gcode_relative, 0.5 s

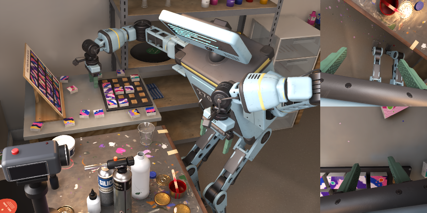R 394 -605 62, 0 0 -100, -14 -99 0, 60. L 324 218 212, 0 -2 -100, 0 -100 2, 110. Base. Camera 1082 816 1026, -52 -63 -58, -80 60 5

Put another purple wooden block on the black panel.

T1 G91 G1 X80.0 Y-65.0 Z-8.9 A0.1 B-0.3 C9.5 S59.8
